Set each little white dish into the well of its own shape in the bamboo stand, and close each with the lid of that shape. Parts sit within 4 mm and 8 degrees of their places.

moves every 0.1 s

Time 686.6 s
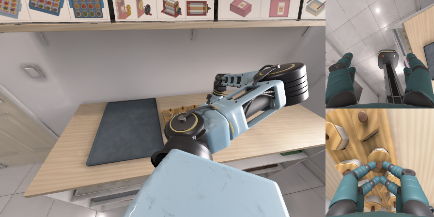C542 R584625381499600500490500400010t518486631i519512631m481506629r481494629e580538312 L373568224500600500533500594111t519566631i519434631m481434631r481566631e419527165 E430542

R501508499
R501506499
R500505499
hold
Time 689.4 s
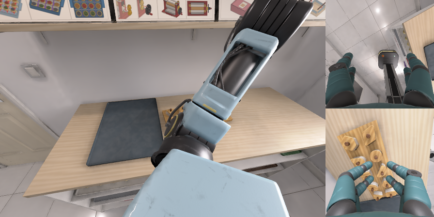C542 R591597376499600499491499400030t519477631i519523631m481522631r481478631e557508318 L373568224500600500533500594111t519566631i519434631m481434631r481566631e420527165 E430542

R526496483e494497501
R517498487501500499500e498499500
R509499492e499499500
hold
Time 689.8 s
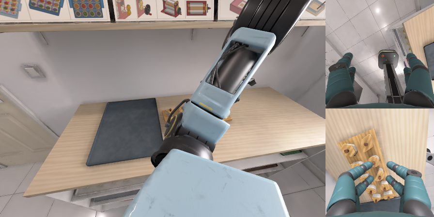C542 R596596373500600500490500400030t519477631i519523631m481522631r481478631e555507318 L373567224500600500533500594111t519566631i519434631m481434631r481566631e419527165 E430542

hold
hold
hold
hold
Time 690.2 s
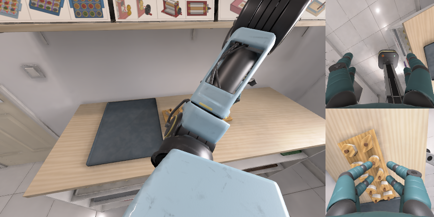C542 R596596373500600500490500400030t519477631i519523631m481522631r481478631e555507318 L373568224500600500533500594111t519566631i519434631m481434631r481566631e419527165 E430542

hold
hold
hold
hold
